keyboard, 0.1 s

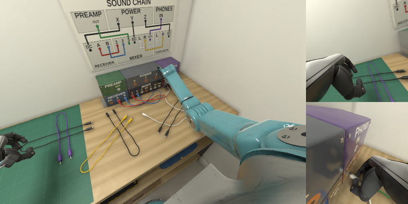R 101 497 645, -34 90 27, 85 17 50, 0, tips 18 35 107, 19 55 109, 6 46 63. L -436 393 175, 4 88 47, 74 29 -61, 12, tips 17 -28 107, 17 -66 108, 6 -44 74. Base. Head -31 45. Camera 512, 0 71 71, 100 0 0

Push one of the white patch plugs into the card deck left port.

R> x1 L> x1
